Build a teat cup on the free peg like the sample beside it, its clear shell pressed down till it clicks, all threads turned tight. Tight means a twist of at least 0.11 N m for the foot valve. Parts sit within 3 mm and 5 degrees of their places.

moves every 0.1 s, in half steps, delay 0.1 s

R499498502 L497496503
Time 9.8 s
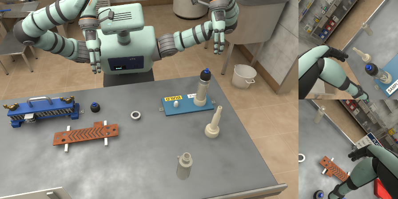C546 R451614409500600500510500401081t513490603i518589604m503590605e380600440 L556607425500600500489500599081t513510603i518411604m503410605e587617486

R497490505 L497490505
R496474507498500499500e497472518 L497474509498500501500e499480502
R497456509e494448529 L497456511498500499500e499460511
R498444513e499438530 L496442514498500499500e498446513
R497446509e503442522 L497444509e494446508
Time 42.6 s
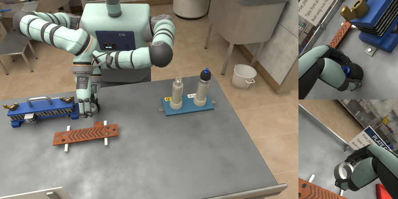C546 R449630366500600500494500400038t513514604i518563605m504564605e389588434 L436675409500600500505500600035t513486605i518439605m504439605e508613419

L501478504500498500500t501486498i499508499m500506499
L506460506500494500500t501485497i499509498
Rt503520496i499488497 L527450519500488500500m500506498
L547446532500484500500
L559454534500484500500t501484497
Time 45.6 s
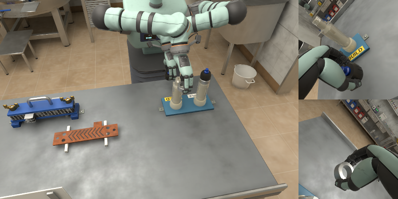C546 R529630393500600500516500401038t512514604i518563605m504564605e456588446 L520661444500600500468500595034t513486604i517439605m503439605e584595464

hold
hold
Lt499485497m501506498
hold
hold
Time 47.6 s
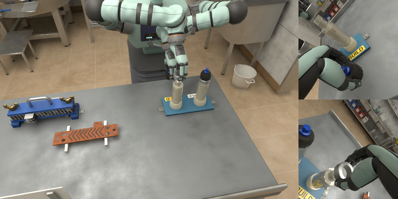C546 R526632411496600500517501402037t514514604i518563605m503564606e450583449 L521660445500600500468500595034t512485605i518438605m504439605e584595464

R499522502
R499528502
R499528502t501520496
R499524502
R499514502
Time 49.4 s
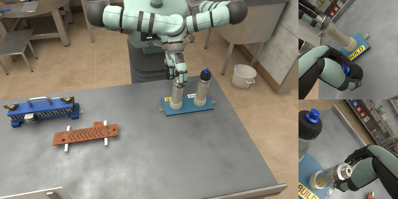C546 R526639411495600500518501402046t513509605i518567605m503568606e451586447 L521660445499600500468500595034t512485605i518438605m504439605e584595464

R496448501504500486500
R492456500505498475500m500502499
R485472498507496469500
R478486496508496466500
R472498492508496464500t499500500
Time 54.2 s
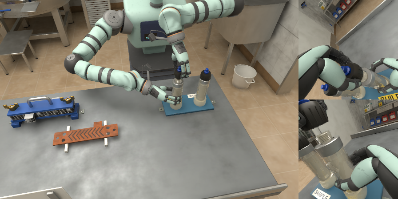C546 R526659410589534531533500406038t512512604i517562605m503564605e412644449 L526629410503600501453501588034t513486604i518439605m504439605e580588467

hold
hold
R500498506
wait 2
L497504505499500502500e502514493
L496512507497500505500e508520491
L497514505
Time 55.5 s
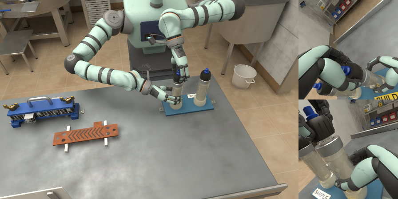C546 R526659411589534531533500406038t513513604i518562605m503564605e412645449 L525634411501600500454501589034t513486604i518439605m504439605e581591465

L501500504500542500500t500483497i500509498
L501500504500560500500t500481496i500510498m500508498
L501500504500580500500t500479495i500511497m500509497
L501500504500596500500
L501500504500604500500
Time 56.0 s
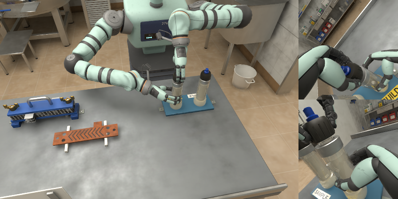C546 R526659411589534531533499406038t513513604i518562605m503564605e412645449 L525634411501600499499501600034t512485604i518439605m504439605e592602465

L501500504500606500500
L501500504501604502500e508576491
L501500502501604502500
L501500502500606500500
L501500504500606500500
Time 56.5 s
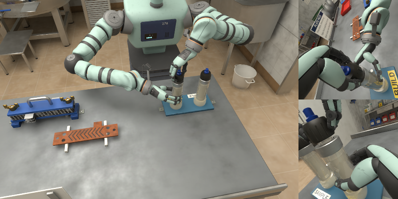C546 R526659411589534531533500406038t513513604i518562605m503564605e412645449 L525634411500600499583500556034t512485604i518439605m504439605e598621463

L501498504501604502500
L499498504501600502500
R499496504 L499500504498584501500
L499498502498562501500t502480495i499511498
L499498502500534500500
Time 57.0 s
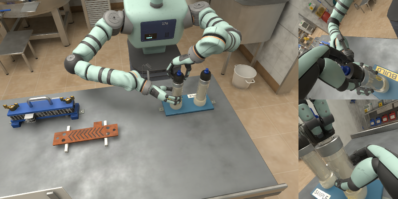C546 R526659410589534531533500406038t513513604i518562605m503564605e412645449 L525635412499600499595501468033t512485604i518439605m504439605e583620458

L499498504
Rt501520496
hold
Lt501487498i500507499m500506499
L501500502500498500500t500496500i500502500m500502500
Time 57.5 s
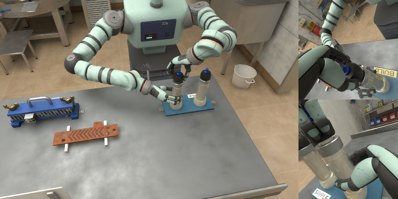C546 R526659411589534531533500406038t512513604i518562605m503564605e412645449 L525635412499600499589501454034t513485604i518439605m503439605e578618457

L501500504500496500500t500501500i500499500m500499500
L501500504500494500500t500501500i500499500
L501500502500490500500t500501500i500498500m500498500
L501498502500474500500t500502500i500498500m500498500
L501496504500456500500t500505500i500494500m500494500
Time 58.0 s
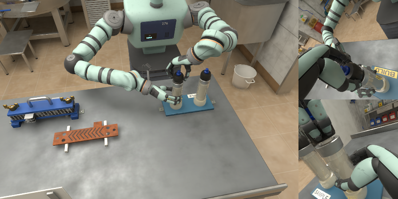C546 R526659410589534531533500406038t512513604i518562605m503564605e412645449 L525635411499600499592501461038t512488604i518437606m503437605e580619457

L499496504500432500500t500504500
L499496502500412500500t500502500
L501496502500406500500e557510522
L501496502501404502500
L499496502499404502500
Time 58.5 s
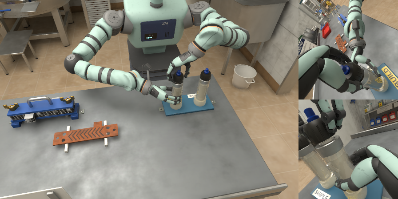C546 R526659410589534531533500406038t512513604i517562605m503564605e412645449 L525635411501600499594500534047t512491604i518431606m503431605e594622461

L499498502500404500500
L501496502500404500500
L501496502501404502500
L499496502501404502500e466438498
L498496501500402500500
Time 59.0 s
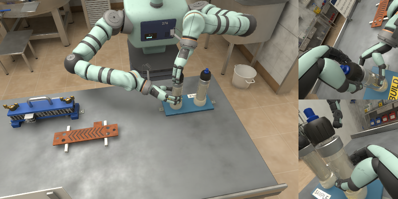C546 R526659411589534531533500406038t512513604i517562605m503564605e412644449 L525635411500600500530500595047t512491604i518431606m503431605e599609465

L500496500500402500500
L501496502500402500500
L501494502500402500500
L499494502500406500500
L499494504500416500500
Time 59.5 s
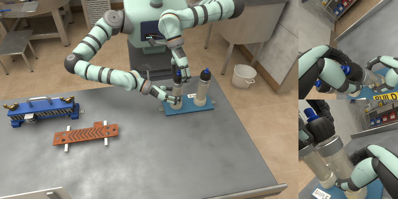C546 R526659411589534531533500406038t512513604i517562605m503564605e412644449 L525635411500600500435500576047t512491604i518431606m503431605e575586466

L499494504498432501500
L501496504498462501500
hold
hold
L501496504500502500500t500496500i500503500m500503500
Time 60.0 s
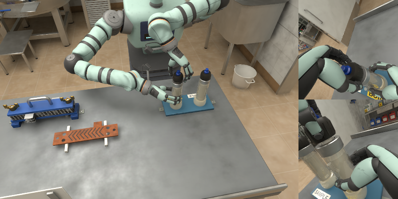C546 R526659411589534531533500406038t512513604i517562605m503564605e412644449 L525634411500600500414500551047t512491604i518431606m503431605e565582468

L501496502500508500500t500490500i500508500m500508500
L501498502500524500500t500488500i500512500m500512500e526520488
L501498504500542500500t501495500i500502500m500501500
L501498504500566500500t501490499i500503499m500499500
L501500504501586502500t501483497i499507498m500501499
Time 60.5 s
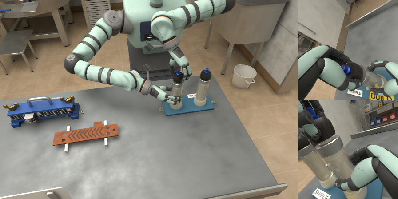C546 R526659411589534531533500406038t512513604i518562605m503564605e412645449 L525634411500600500429500571036t513486605i518436606m503437605e571584467

L503498503501594502500i499510498m500503499
L503498503500598500500t500482496i500513497m500507498
L501498502500598500500i500514497
L501498502500598500500e560590497
L501498504499598502500
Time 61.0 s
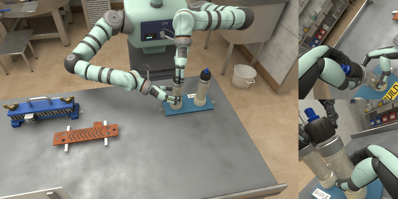C546 R526659411589534531533500406038t512513604i518562605m503564605e412645449 L525634411501600500521499598034t513483605i518437605m503437605e596606465

L501498502501596502500
L501498502500596500500
L499498502500598500500
L499498502501598502500
L501498502499596502500
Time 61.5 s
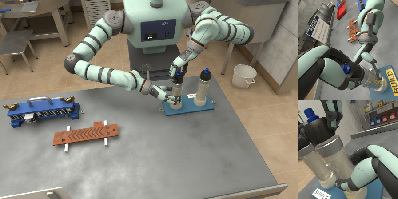C546 R526659411589534531533500406038t512513604i517562605m503564605e412645449 L525635411501600501587499550034t513483605i518437605m503437605e599619464

L501498502498596501500
L499498504498596499500
L497498505498584501500
L499496502500566500500
L499496502499538498500
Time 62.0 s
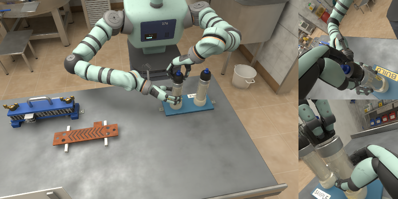C546 R526659411589534531533500406038t512513604i517562605m503564605e412645449 L526635411499600500595501468034t512484605i518437605m503437605e584620458

hold
L502496506499502498500
hold
hold
hold
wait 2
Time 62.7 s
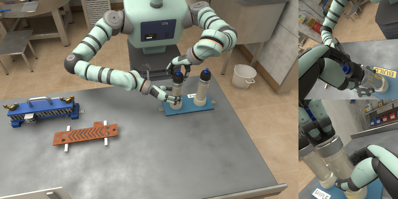C546 R526659411589534531533500406038t512513604i517562605m503564605e412645449 L525635411500600500591500458034t512484605i518437605m503437605e579618457

L499496504
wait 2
L499496504501498502500t500491498i500506499m501503499
L499496504501496502500t500500499i500501500m500501500
L501496504500494500500t500501500i500499500m500499500
L501496504500492500500t500501500i500498500m500498500
L501498504500476500500t500501500i500497500m500497500
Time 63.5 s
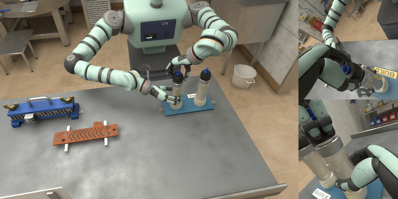C546 R526659411589534531533500406038t512513604i517562605m503564605e412645449 L525634411500600500592500461037t512486604i518436605m503436605e579618457

L501498504500454500500t501502500i500497500m500497500
L501496504498426501500t501505500i500496500m500496500e557526514
L501496504498404501500t501504500
L501498504501394502500
L501498504501392502500m500499500
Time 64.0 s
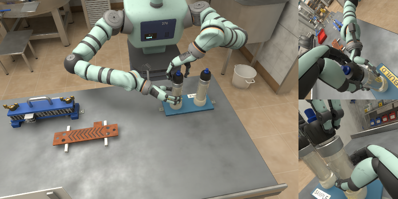C546 R526659410589534531533500406038t512513604i517562605m503564605e412644449 L525635412501600500597499524046t513490604i518431605m503432605e592622461

L501496502498394501500
L499496502498394501500
L499496502501392502500e484440503
L498496501501390502500
L498496501500390500500
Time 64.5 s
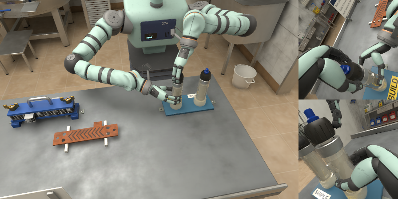C546 R526659411589534531533500406037t512513604i518562605m503564605e412644449 L525635412500600501529499596047t513491604i518431605m503431605e599609465

L499496502500392500500
L501496502500392500500
L501496502500394500500
L501494502499406498500
L499494502499424498500
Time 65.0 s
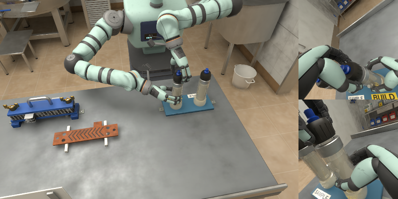C546 R526659411589534531533500406038t512513604i517562605m503564605e412645449 L525635411499600500435499576047t513491604i518431605m503431605e578588466

L499494504500456500500
hold
hold
hold
hold
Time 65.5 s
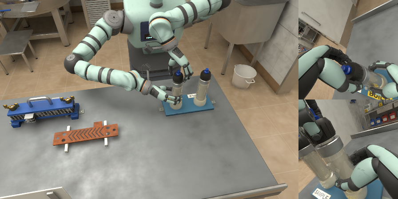C546 R526659411589534531533500406038t512513604i518562605m503564605e412645449 L525634411500600500417500555047t513491604i518431605m503431605e567582468

R501498504
L501498502
hold
L502498501
hold
L501498502
hold
Lt500494500i500506500m500505500
L501496504500502500500t500488500i500511500m500511500
L501496504500514500500t500494500i500506500m500506500
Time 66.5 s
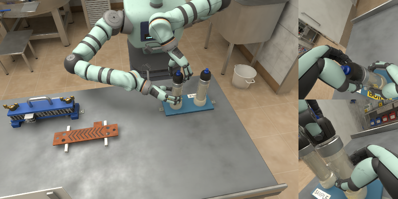C546 R526659411589534531533500406038t512513604i518562605m503564605e412645449 L525635411500600500417500556042t513489604i518434605m503434605e566583468

L501498504498532501500t500496500m501500500
L501498504498554501500t500489498i499505499m501500499e560538484
L501498504500578500500t501483496i499510497m500503498
L502498501500590500500
L502498501500596500500t501483496i500514497m500507498
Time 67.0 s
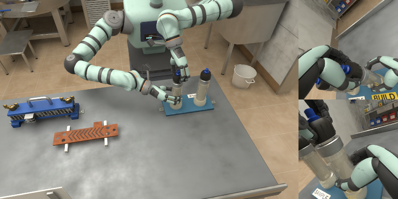C546 R526659410589534531533500406037t512513604i518562605m503564605e412645449 L525635411500600500453500588034t513483604i518436605m503437605e579589466

L501498504500596500500m500507499
L501496504501596502500
L501496504501596502500
L503498503500596500500
L501498502500596500500
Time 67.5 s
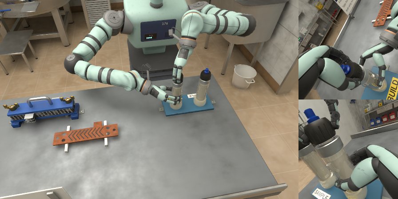C546 R526659411589534531533500406038t512513604i518562605m503564605e412645449 L525635411500600500550499587034t513483604i518437605m503438605e600613465

L501496502498596501500
L501498502498596501500
L501498502500596500500
L499496504500596500500
L499496504498596501500
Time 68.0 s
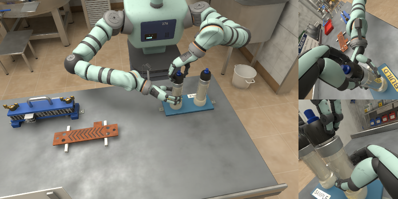C546 R526659410589534531533500406037t512513604i518562605m503564605e412645449 L526635411500600501597500522034t513484604i518437605m503438605e596622462

L499496502498590501500
L499496502498576499500
L499496504498552499500
L499496504499524498500
hold
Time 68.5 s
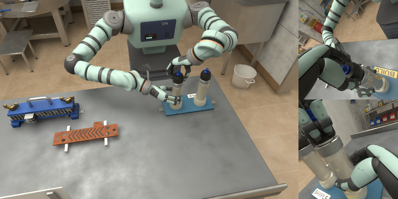C546 R526659410589534531533500406037t512513604i518562605m503564605e412645449 L525635411499600500590501457034t513484604i518437605m503438605e580619457

hold
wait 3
L502494506
hold
hold
L499496504500498500500t501487498i499509499m501504499
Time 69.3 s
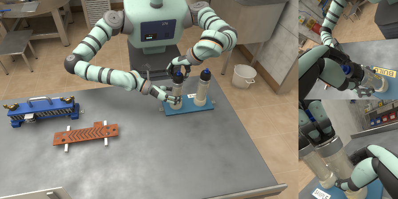C546 R526659410589534531533500406037t512513604i518562605m503564605e412645449 L525635411500600500590500456034t513484604i518437605m503438605e579618457

L499496504500496500500t500496500i500503500m500501500
L501494504500496500500t500501500i500499500m500499500
L501496504501492502500t500501500i500499500m500499500
L501496504501476502500t500501500i500498500m500498500
L501498504500454500500t501502500i500498500m500497500
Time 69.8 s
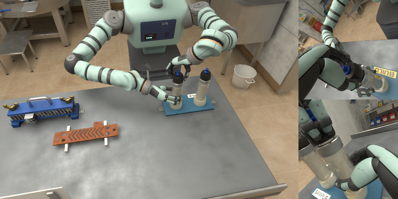C546 R526659410589534531533500406037t512513604i518562605m503564605e412645449 L525635411500600500593500463038t512486604i518436606m503437605e582619457

L501498504500426500500t501505500i500495500m500495500
L501498504500404500500i500496500e567520521
L501496504500394500500t500503500
L499496502498392501500t500501500
L499498502499392502500i499500500
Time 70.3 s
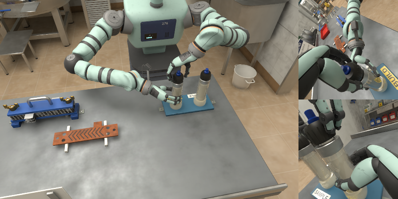C546 R526659410589534531533500406037t512513604i518562605m503564605e412644449 L525635412501600500595499533047t513491605i518431606m503432605e596621462

Rm500490497 L499496502501392502500
L501496502501392502500e487440504
L501496502500392500500
L498496501500392500500
L498496501500392500500
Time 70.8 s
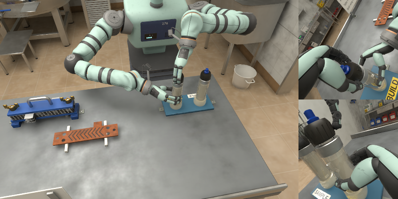C546 R526659411589534531533500406037t512513604i518562605m503564605e412645449 L525635412500600501521499598047t513491605i517431606m503431605e597605465

L499496502500392500500
L501494502499392498500
L501494502499404498500
L499494504499424498500
L499494504500458500500
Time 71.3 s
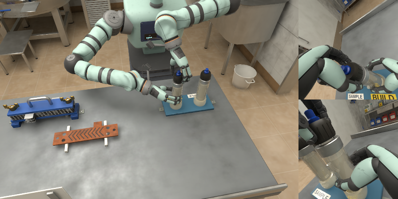C546 R526659410589534531533500406037t512513604i518562605m503564605e412645449 L525635411500600500430500571047t513491605i517431606m503431605e573585467

L501496504498486501500
R503498503501500502500 L503498503
hold
hold
hold
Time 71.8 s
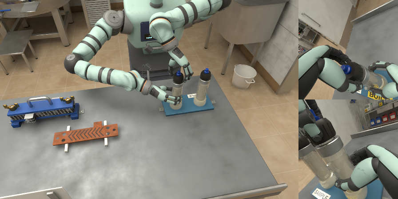C546 R526659410589534531533500406037t512513604i518562605m503564605e412644449 L525635411500600499417500556047t513491605i517431606m503431605e567582468

hold
L501498502
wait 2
L501498504502504499500t500497500i500503500m501503500
L501498504502508499500t500491500i500508500m501509500
L501498504500522500500t500488500i500512500m500512500
L501498504498542501500t500497500i500502500m500501500e548528487
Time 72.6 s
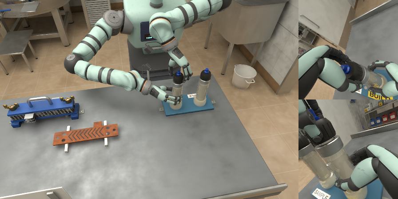C546 R526659410589534531533500406037t512513604i518562605m503564605e412644449 L525635411500600500419500559041t513488605i517434606m504434605e567583468

R502498506 L501498504501570502500t500494499i500503499m500499499
L502498501501596502500t500486497i500507498m500501498
L502498501500608500500t501484496i500510498m500504498
L503498503500608500500m500505499
L501496504501608502500t501483496i500513497m500508498
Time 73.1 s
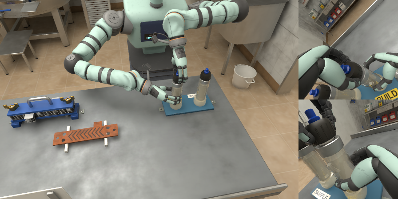C546 R526659410589534531533500406037t512513604i518562605m503563605e412644449 L525635411500600500478500598035t513484604i518436605m503436605e588596465

L501496504501610502500
L503496503498608501500m501508499
L502496501498608501500
L501496502500608500500e480560483
L499496502500608500500
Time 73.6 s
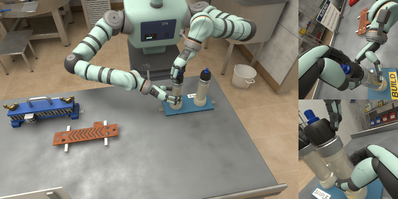C546 R526659411589534531533500406037t512513604i518561605m503563605e412645449 L526635411500600500572500569034t513484604i518437605m504437605e600616465

L499496502500610500500
L499496504500608500500
L499496504498594501500
L499496502498574501500
L499496504499542498500
